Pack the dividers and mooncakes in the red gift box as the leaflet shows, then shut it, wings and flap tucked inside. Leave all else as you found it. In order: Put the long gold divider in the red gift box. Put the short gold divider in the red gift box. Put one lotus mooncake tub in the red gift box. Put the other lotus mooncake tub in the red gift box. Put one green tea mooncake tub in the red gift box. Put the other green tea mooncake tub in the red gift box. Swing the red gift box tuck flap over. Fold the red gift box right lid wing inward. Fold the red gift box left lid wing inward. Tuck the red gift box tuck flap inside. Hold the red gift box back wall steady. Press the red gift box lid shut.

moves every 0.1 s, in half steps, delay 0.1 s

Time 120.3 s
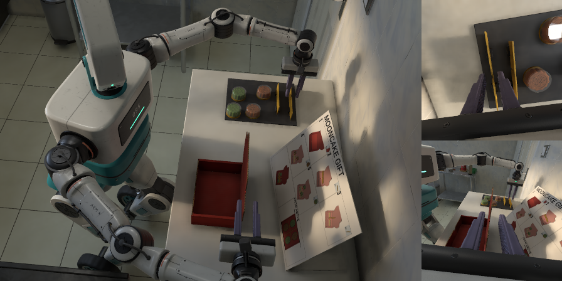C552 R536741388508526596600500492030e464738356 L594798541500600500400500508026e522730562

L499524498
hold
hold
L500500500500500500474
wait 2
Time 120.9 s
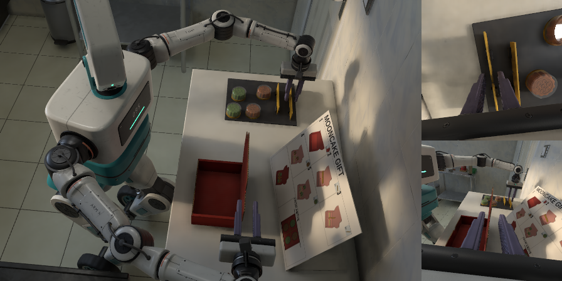C552 R536741388508526596600500492030e464738356 L594803541500600500400500508026e522732562

hold
hold
hold
hold
hold
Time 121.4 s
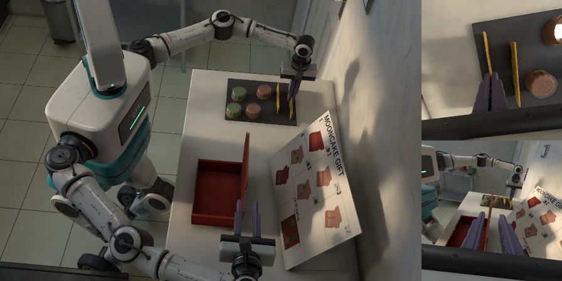C552 R536741388508526596600500492030e464738356 L594803541500600500400500508002e522732562

L500476500
L500450500
L495430497e499464496
L487426492
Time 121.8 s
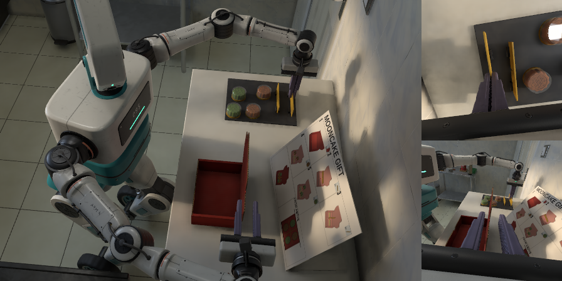C552 R536741388508526596600500492030e465738356 L594795541500600500400500508002e522730562

L467442477
L446468465
L426488453
L412496445
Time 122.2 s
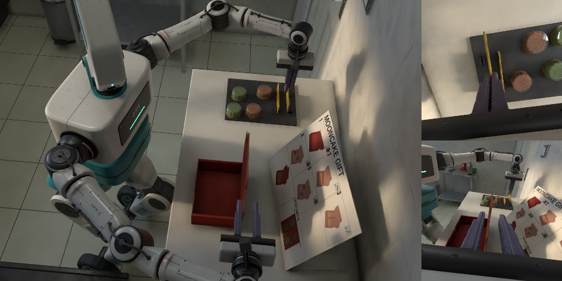C552 R536741388508526596600500492030e465738356 L585785535501600500400501508002e518724566

L409500441
L409502441e482494523
L407504440
L407502440
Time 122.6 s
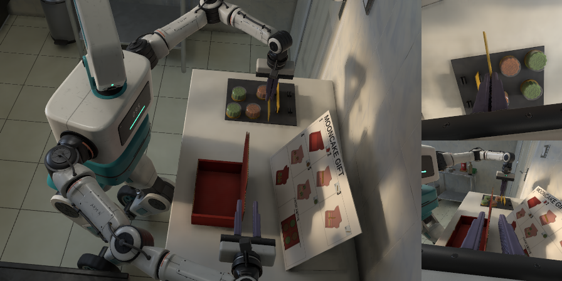C552 R536741388508526596600500492030e465738356 L566785522501600501400501508002e512724574

L407502440
L409502440
L409500440
L408500438e509482482
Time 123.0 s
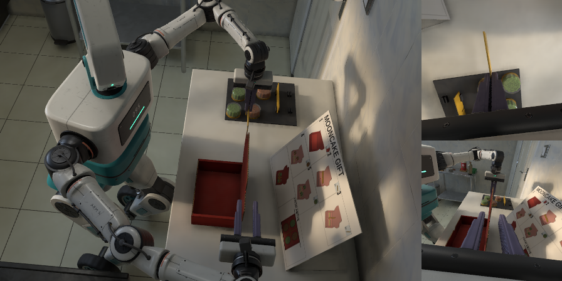C552 R536741388508526596600500492030e465738356 L546785509501600500400501508002e511723576

L411502434
L417502428501498502500
L433502417
L448502406e538470416
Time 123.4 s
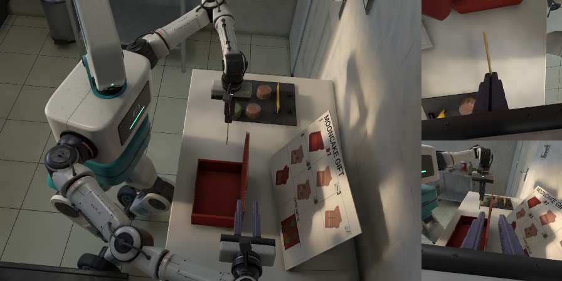C552 R536741388508526596600500492030e464738356 L527785494501600501400501507002e515719569

L464504398e536472404
L480502393e531480397
L491502389e526486394
L495502390e518490395
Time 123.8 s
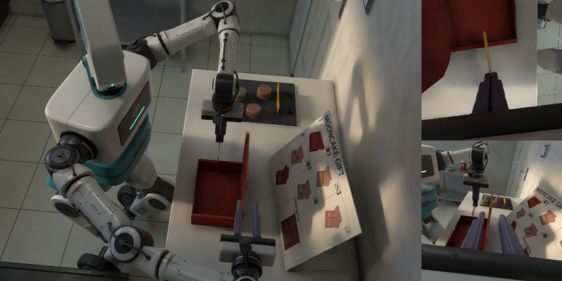C552 R536742388508526596600500492030e464738356 L521786472500600502400500507002e523713549

L498502391e510496396
L498502391e504500396
L497502389e495502396
L497502394e489506403
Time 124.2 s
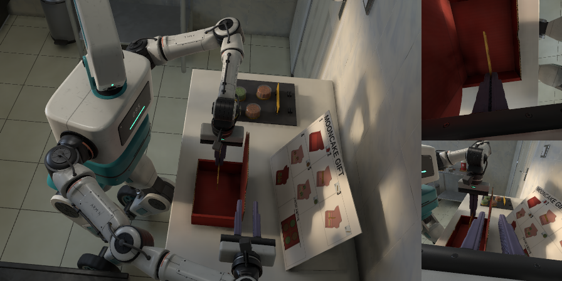C552 R536741388508526596600500492030e464738356 L520786448500600502400500507002e526712524

L499504414e487508422
L500502437
L501500466
hold
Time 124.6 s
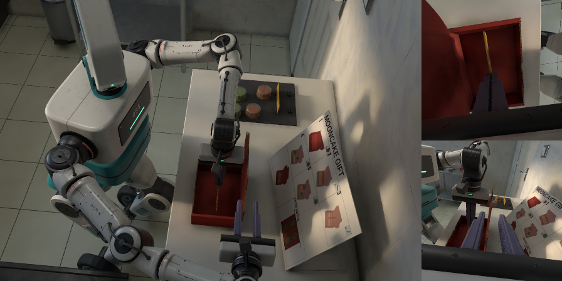C552 R536741388508526596600500492030e464738356 L520787431500600501400500507002e523713506

hold
hold
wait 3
L501500502
hold
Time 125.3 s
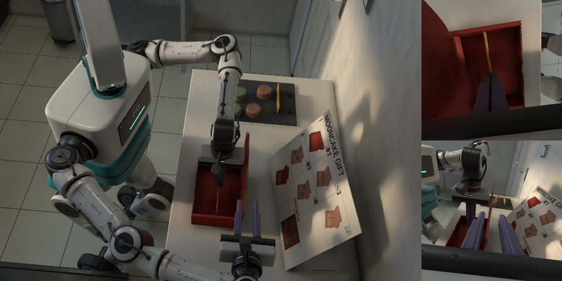C552 R536741388508526596600500492030e465738356 L520787431500600501400500507002e523714505

hold
hold
L504516501
L507532502498500501500
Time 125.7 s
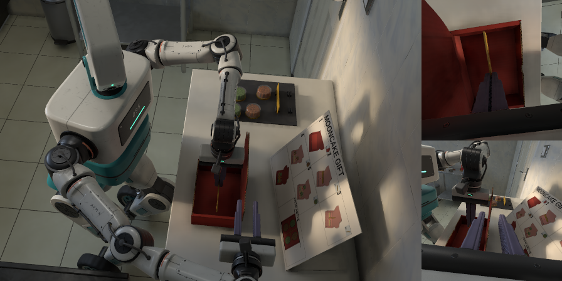C552 R536741388508526596600500492030e465738356 L520787431500600501400500507002e523714505

L505548503
L503556501
L500552500
L500538500e503512495
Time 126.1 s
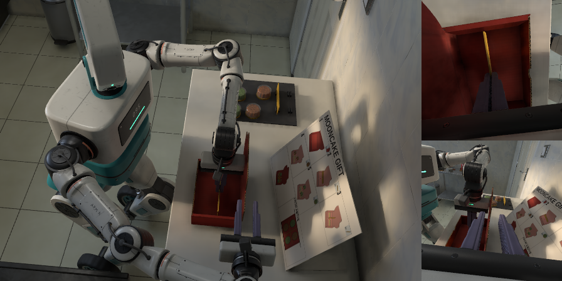C552 R536741388508526596600500492030e465738356 L521798431500600500400500507002e525719506

L500526500
L499520498500502500514
L500512500
hold
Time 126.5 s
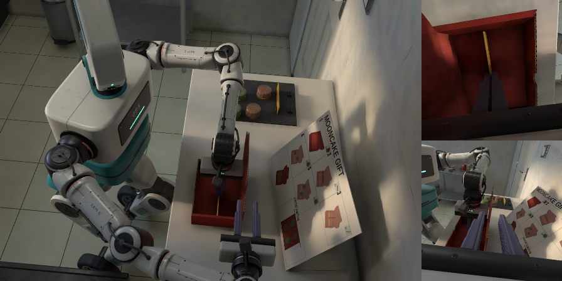C552 R536741388508526596600500492030e464738356 L521803431500600500400500508006e525721505

hold
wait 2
L500474500
L499448503498500501510
L501438515
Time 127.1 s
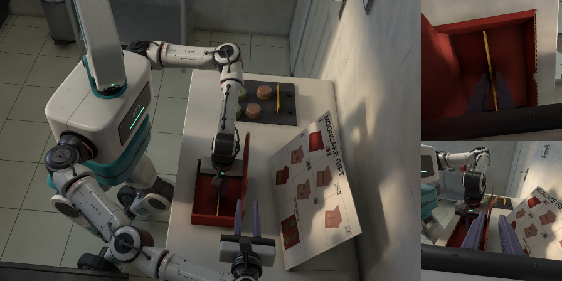C552 R536742388508526596600500492030e464738356 L521801431500600500400500508016e525721505

L500444532
L501464561498498501500e505472566
L502484590
L503496606498500501500
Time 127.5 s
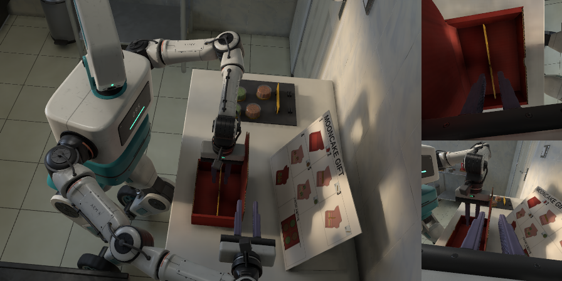C552 R536742388508526596600500492030e464738356 L521790438500600498400500508026e526715514

L505500610
L503500613500500500500e491502614
L503500613500500500500e481504616
L505500612499500503500e473514616
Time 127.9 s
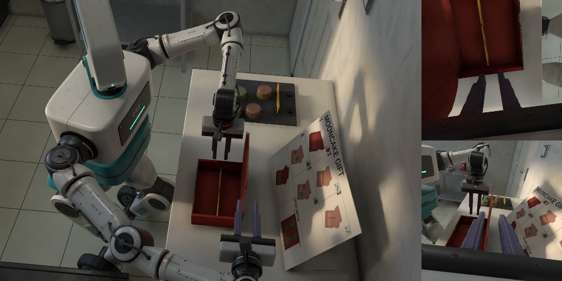C552 R536741388508526596600500492030e465738356 L522790462500600496400501507026e525715539

L512502612e466522614
L525504610500500500500e458526609
L541504605500500500500e452528598
L558504594
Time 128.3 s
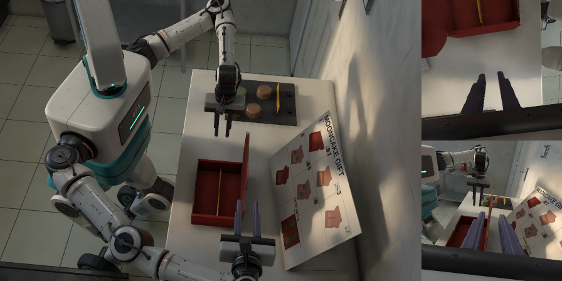C552 R536741388508526596600500492030e464738356 L524790486500600494400500507026e517719565

L574504585500500500500
L584506576
L590506569500500500500
L593504566500500500500
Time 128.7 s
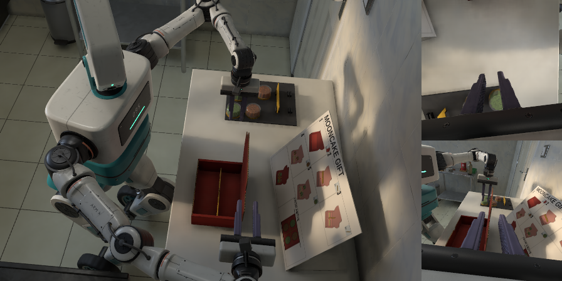C552 R536741388508526596600500492030e464738356 L539791505500600493400500508026e509726579

L593504566
L593506566499500498500e500500500
L593506566497500499500
L593504566
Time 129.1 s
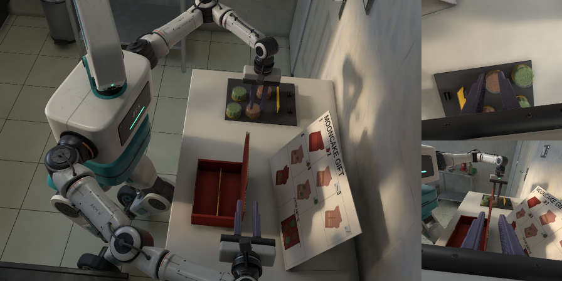C552 R536741388508526596600500492030e464738356 L559792520499600492400499508026e508728580

L589506566499500498500
L574504553
L557502538
L532502519
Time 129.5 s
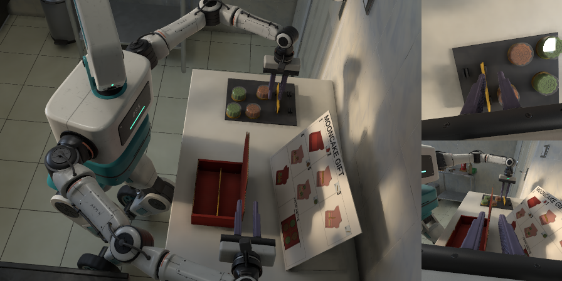C552 R536741388508526596600500492030e464738356 L577793534498599490400499508026e512729576

hold
hold
hold
L502518499
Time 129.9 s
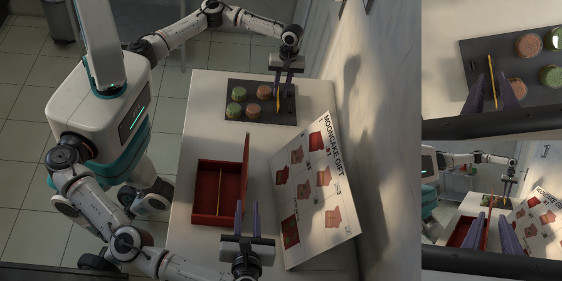C552 R536741388508526596600500492030e464738356 L581793537499600490400500508026e513729575

L502536499
L502544499e500506500
L502540499497500499500
L501522497
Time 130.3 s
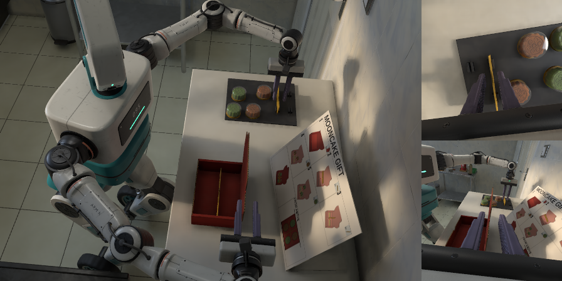C552 R536741388508526596600500492030e464738356 L581799537499600491400500508026e513730575

L500508500
hold
L500500500500498500474
hold
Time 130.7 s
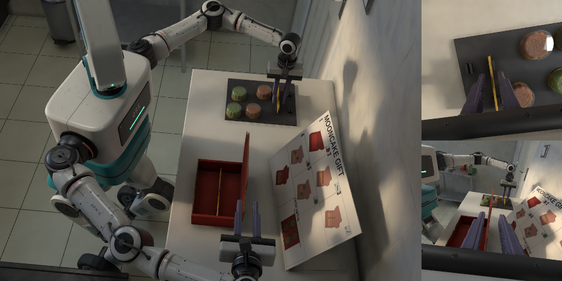C552 R536741388508526596600500492030e465738356 L581802537500599489400500508026e513731575

hold
hold
hold
hold
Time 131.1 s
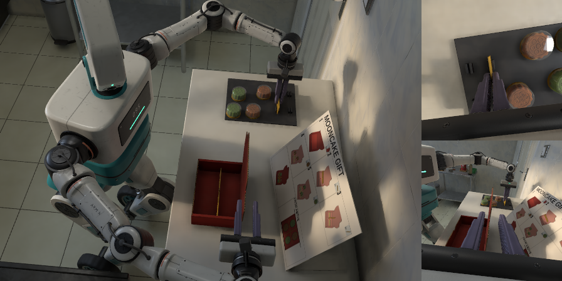C552 R536741388508526596600500492030e465738356 L581802536500599489400500507002e513731575

hold
hold
L502476499
L502450499
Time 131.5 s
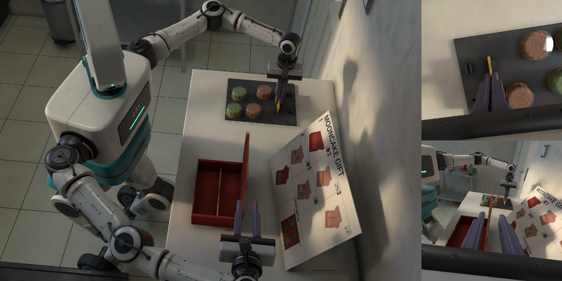C552 R536741388508526596600500492030e464738356 L581802537499599490400500507002e513731575

L497430497
L489426491500496500500
L474442477500486500500
L458468461501478502500
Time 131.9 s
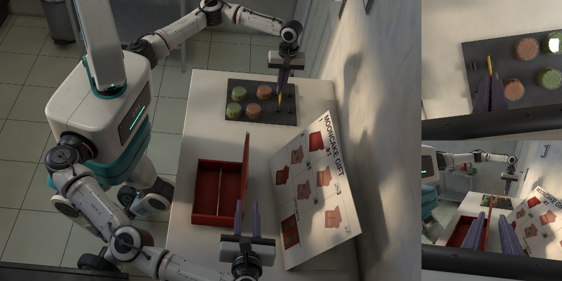C552 R536741388508526596600500492030e465738356 L580787535501599489400501504002e512727575

L443488447501470502500e484490516
L432498440501466502500e484492516
L427500438501464502500e487496513
L426502436499464503500e490496509
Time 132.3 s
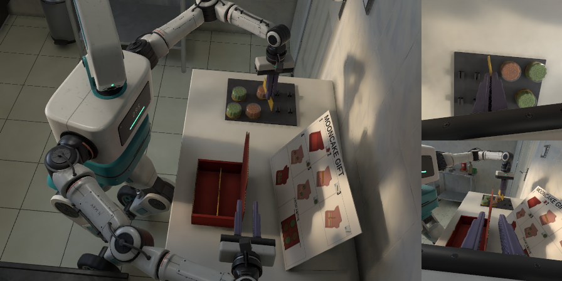C552 R536741388508526596600500492030e465738356 L566785523503600491402501481002e509725579

L428502435499464503500
L428502435499462503500
L428500435498462501500
L426500436498464501500
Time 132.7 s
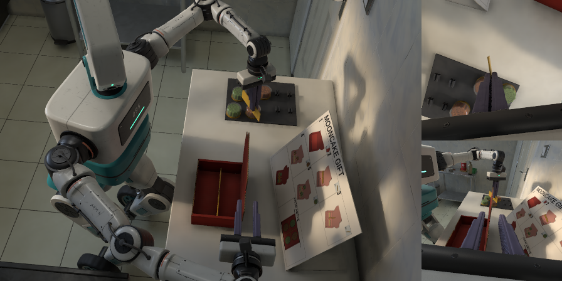C552 R536741388508526596600500492030e465738356 L551785509506600492411501454002e508724579

L426502436499464503500e517480474
L430502435499462503500e520470464
L435502431499462503500
L443500428499464503500
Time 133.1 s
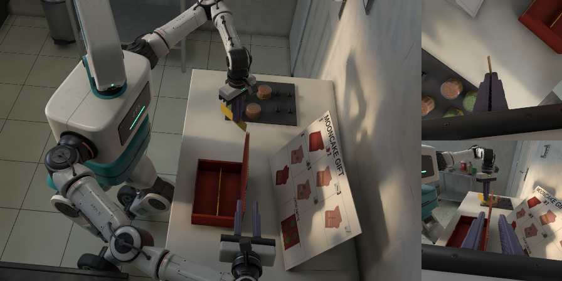C552 R536741388508526596600500492030e465738356 L535785495508599494427501431002e512719573

L454502425498464501500
L465502419498462501500
L478500413498462501500e528468407
L486500408498464501500e522468400
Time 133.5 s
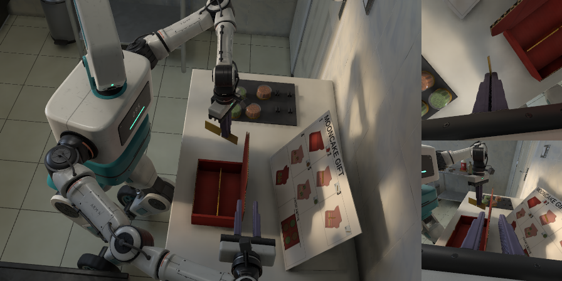C552 R536741388508526596600500492030e465738356 L526785477509600496449501414002e519713558

L492500406498464501500e517476398
L492502406498464501500e511484398
L494502405498464501500e504488398
L497502406497466499500
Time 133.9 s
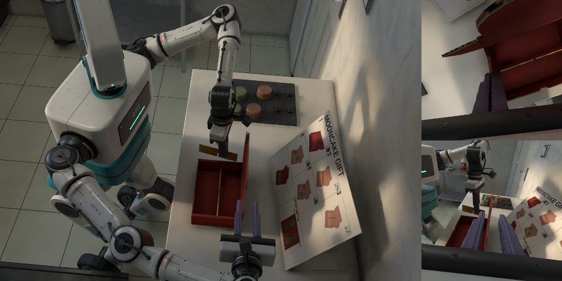C552 R536742388508526596600500492030e464738356 L524786457509600499475501403002e523707535

L501504407497474499500
L506506410498484501500
L510508421498492501500
L510508442
